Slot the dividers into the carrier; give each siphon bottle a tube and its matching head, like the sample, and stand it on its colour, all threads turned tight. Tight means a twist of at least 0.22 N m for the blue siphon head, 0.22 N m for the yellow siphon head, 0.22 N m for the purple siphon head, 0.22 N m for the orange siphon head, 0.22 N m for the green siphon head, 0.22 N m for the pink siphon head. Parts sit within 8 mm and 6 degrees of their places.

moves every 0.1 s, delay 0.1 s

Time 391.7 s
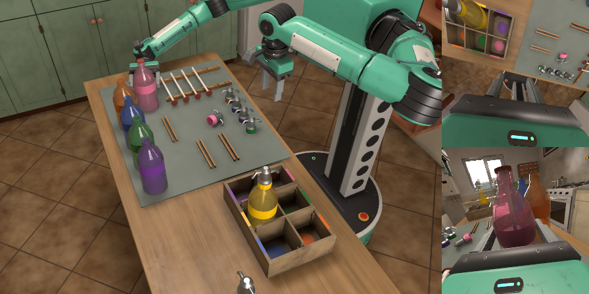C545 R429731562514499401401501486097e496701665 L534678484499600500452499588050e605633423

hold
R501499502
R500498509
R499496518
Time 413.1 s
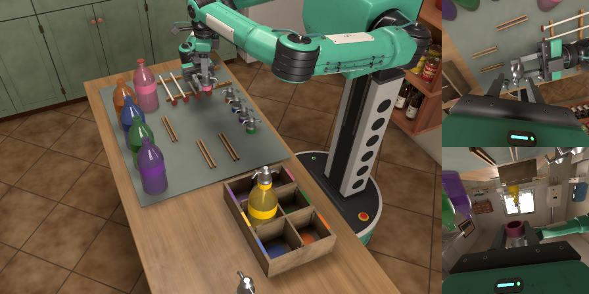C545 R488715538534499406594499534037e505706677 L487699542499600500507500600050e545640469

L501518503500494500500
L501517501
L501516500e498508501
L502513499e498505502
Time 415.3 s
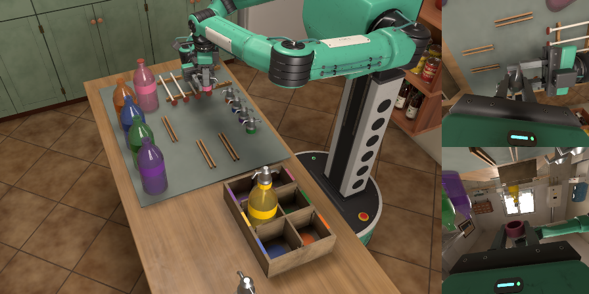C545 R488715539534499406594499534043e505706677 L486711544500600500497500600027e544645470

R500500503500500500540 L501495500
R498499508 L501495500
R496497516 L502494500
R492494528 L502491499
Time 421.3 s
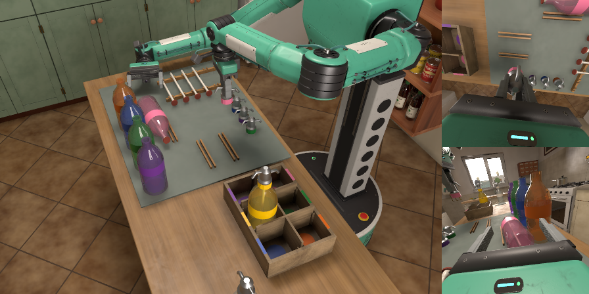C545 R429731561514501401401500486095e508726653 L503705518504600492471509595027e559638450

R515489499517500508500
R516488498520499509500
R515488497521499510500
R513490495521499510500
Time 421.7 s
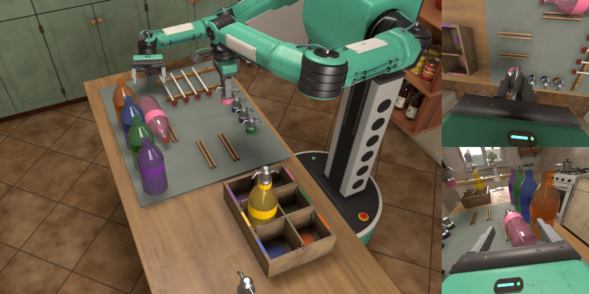C545 R434728560514521403401494485095e507720663 L503705518504600492471509595027e559638450

R512493492520500509500
R511496487520500509500
R510498485521499510500
R509499483521499509500
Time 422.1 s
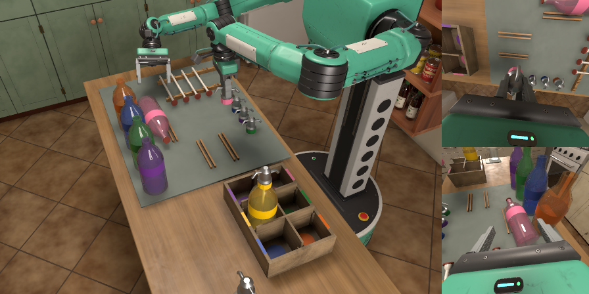C545 R439725558509550414403485481095e502710668 L503705518504600492471509595027e559638450

R508499482521499509500
R507500482520499509500
R506501483520500509500
R505503484520500509500
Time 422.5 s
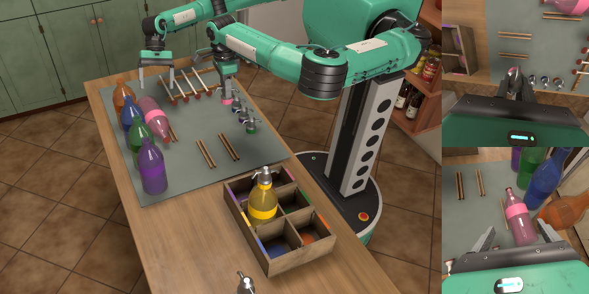C545 R442725549500577436406478473095e494701661 L503705518504600492471509595027e559638450

R504504484520500509500
R503507484519499509500
R502509484519499509500
R500511485518499509500
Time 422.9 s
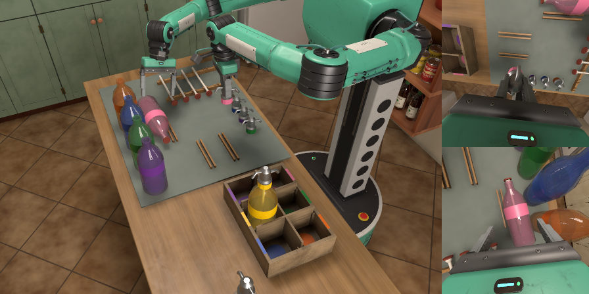C545 R444728543489591461409475466095e488695648 L503705518504600492471509595027e559638450

R500511487517500508500
R500509490513500506500
R500505494508500504500
R501502497504500502500
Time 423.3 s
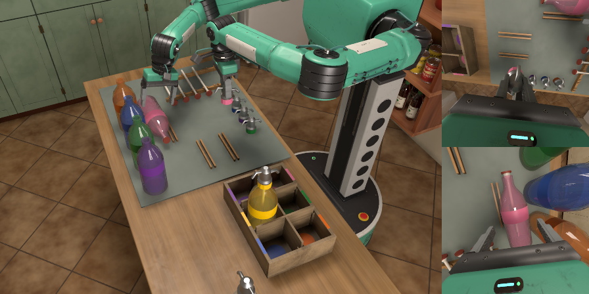C545 R443733537478596484413473459095e485692635 L503705518504600492471509595027e559638450

hold
L501499500
hold
R501499500
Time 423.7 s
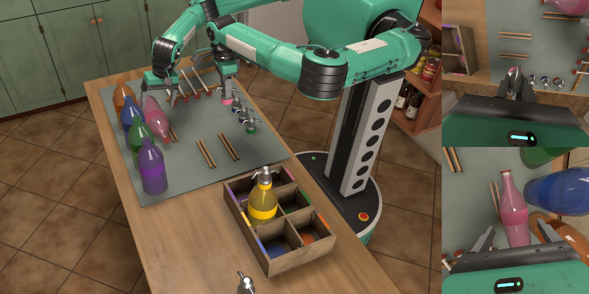C545 R443734536477596487413473458095e485691632 L503705518504600492471509595027e559638450

hold
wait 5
R501503500500500500497
R501507500
R500513499499500500500
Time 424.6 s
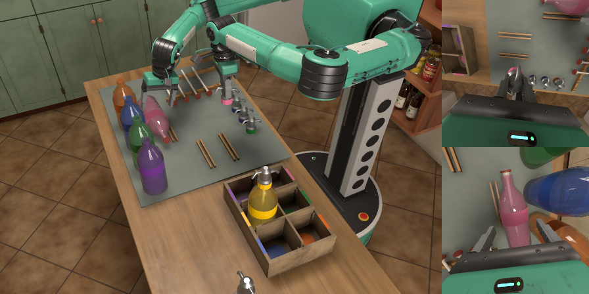C545 R443735536477596487413473458092e485692632 L503705518504600492471509595027e559638450

R499518498
R498521498499499501500
R496518498
R497513499500500500500
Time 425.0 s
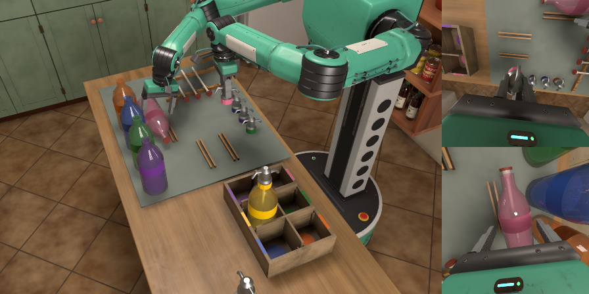C545 R442743535476596485414472458092e486695632 L503705518504600492471509595027e559638450

R499509499
hold
hold
hold
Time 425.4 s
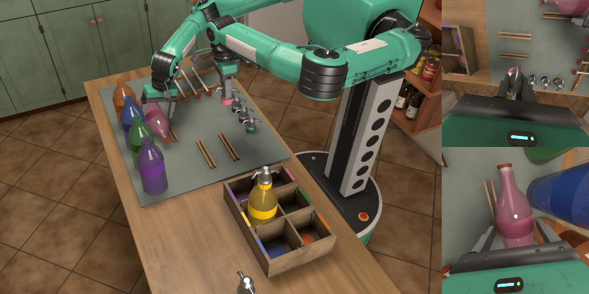C545 R441746535477596486413473458092e486696631 L503705518504600492471509595027e559638450

R501500500
R500502500
R500504499
R500504499
R500504499
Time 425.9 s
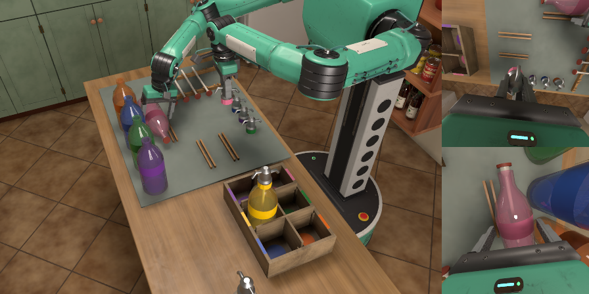C545 R440747535477596486413473458092e486697631 L503705518504600492471509595027e559638450

R500503500
R500503500
R500504499
R500504499
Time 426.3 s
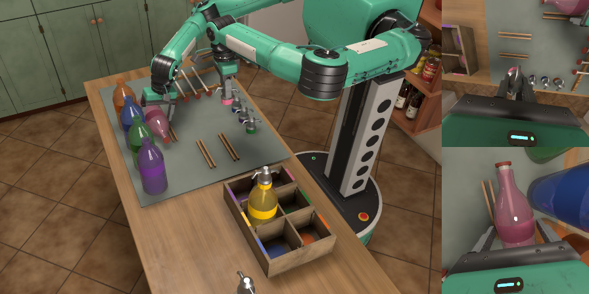C545 R440749534477596486413473458092e487697630 L503705518504600492471509595027e559638450

R500504500
R500502500
hold
R501499500
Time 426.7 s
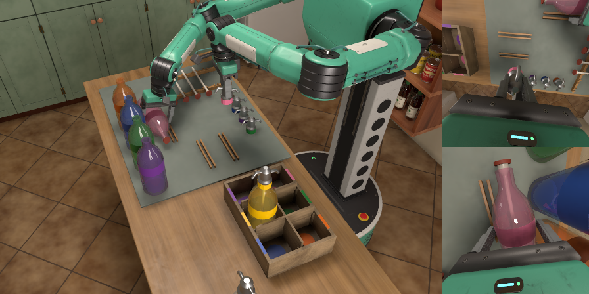C545 R439751534477596486413473458092e487698630 L503705518504600492471509595027e559638450

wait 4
R501499501
hold
hold
hold
R501499500500500500460
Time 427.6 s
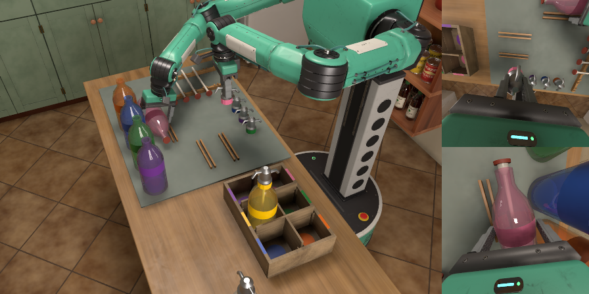C545 R439751534477596486413473458092e487698630 L503705518504600492471509595027e559638450

R501499500500500500460
R502499500500500501460
R502499500500500501490
R503497501500500500490
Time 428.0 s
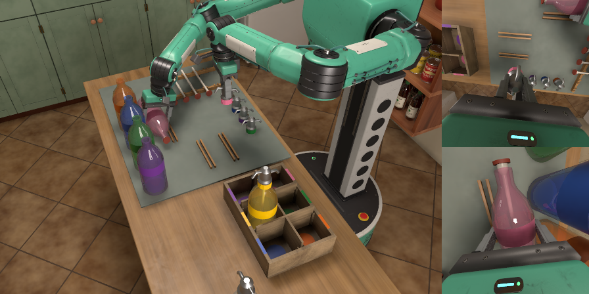C545 R439751534476596485413472458079e487698630 L503705518504600492471509595027e559638450

R504492501500500500490
R507483503
R509472504
R513463504498499499500
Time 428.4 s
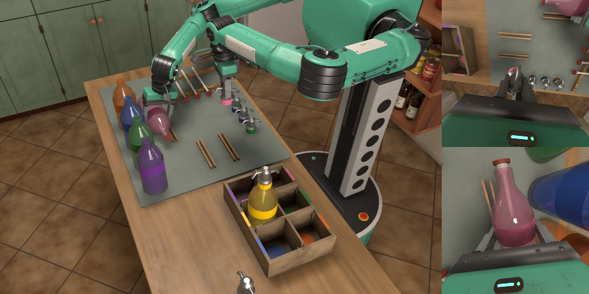C545 R440749535477596485413473459080e487698631 L503706518504600492471509595027e559638450

R517461502494499496500
R520465500489498493500
R521472496485497490500
R521477495483496488500
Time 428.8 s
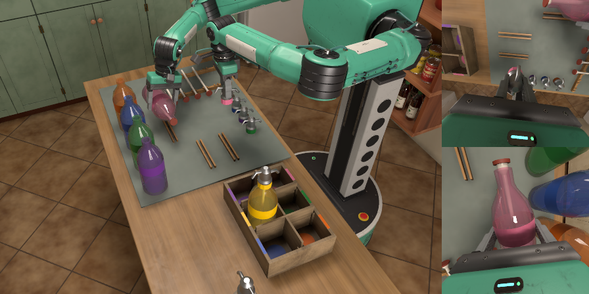C545 R448734536485595473412474460080e486694638 L503705518504600492471509595027e559638450

R521479494482496487500
R521481494481496488500
R520484495481497488500
R520487496481497487500e513522511
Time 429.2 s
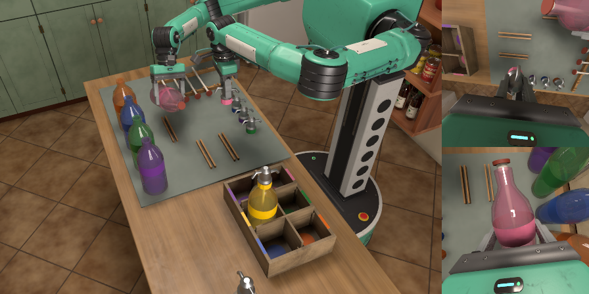C545 R456727533504586448410480461080e489699646 L503705518504600492471509595027e559638450

R519489496481496487500e514524509
R519492496481496487500e514523508
R518494497482496488500
R518495497482496488500
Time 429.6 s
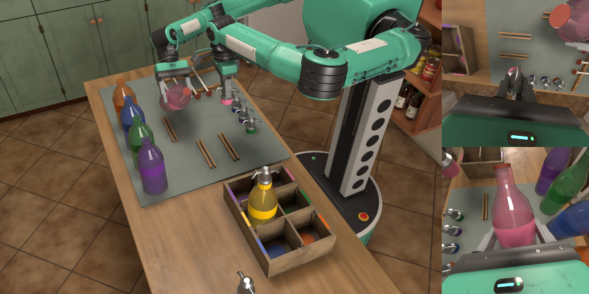C545 R464723532523565428409487460080e495708651 L503705518504600492471509595027e559638450

R518495497481497487500
R518495498481497487500
R517495498482496488500
R517495499482496488500
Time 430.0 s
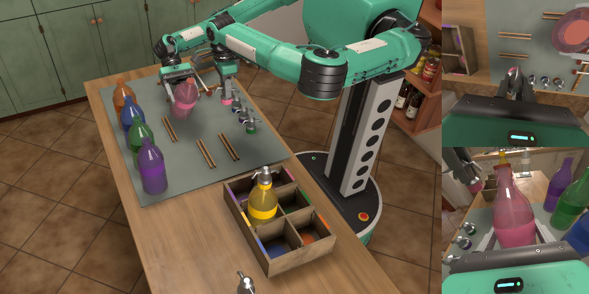C545 R471722531537538415410493458080e502719653 L503705518504600492471509595027e559638450

R517496499481496487500
R516500499482497488500
R515506499484497489500
R511512500489498492500
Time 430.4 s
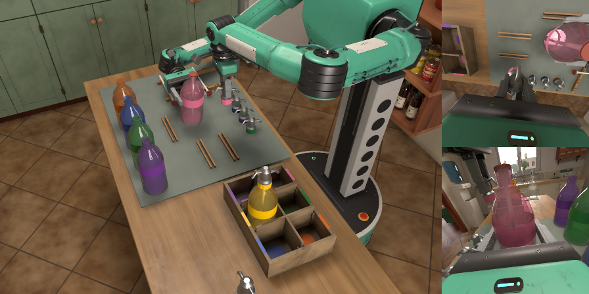C545 R477722530545507411411498454080e511730651 L503705518504600492471509595027e559638450

R507516500494498496500
R503514500
R502510500
R502505500
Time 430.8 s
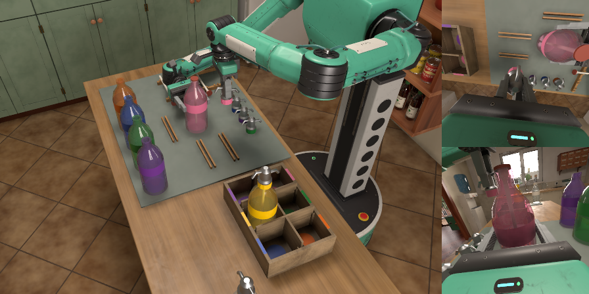C545 R479729530548497412412499452080e517736647 L503705518504600492471509595027e559638450

hold
hold
hold
hold
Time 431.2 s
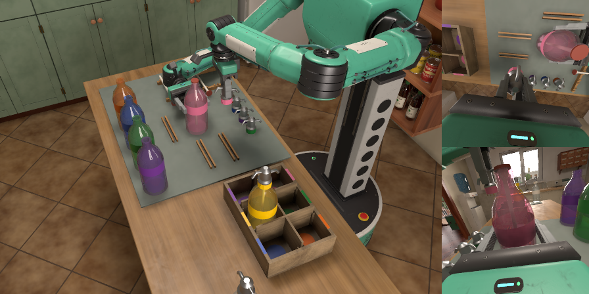C545 R479730530548498412412499452080e518737647 L503705518504600492471509595027e559638450

hold
R501499500499500499500
R501500500499500498500
R502500500
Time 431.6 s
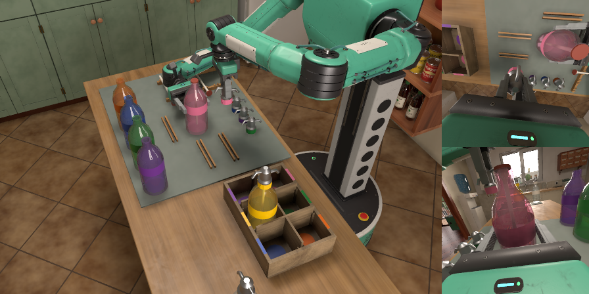C545 R479730531548497412412500452080e518737647 L503705518504600492471509595027e559638450

R502500500499500499500
R501500500
R501500500
R501500500
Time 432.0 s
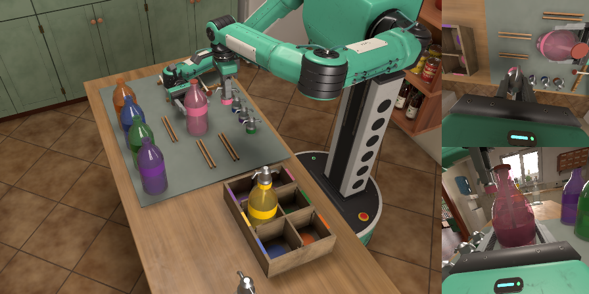C545 R479731530548495412412501452080e518738646 L503705518504600492471509595027e559638450

R502501500
R501498500
hold
R501498500
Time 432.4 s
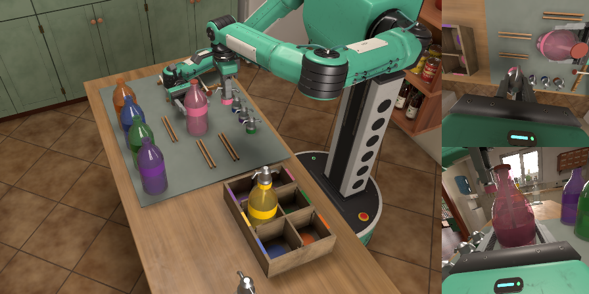C545 R479731530548496412412501452080e518737646 L503705518504600492471509595027e559638450

hold
hold
hold
L497493504499497500500
L491485509498494499500
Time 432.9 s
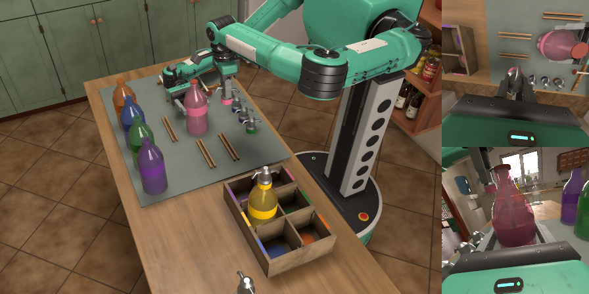C545 R479731530548496412412501452080e518737646 L503705518504600492470509595027e559638450

L481473516496490499500
L474464522495486499500
L470459526495483498500
L469460527495483498500
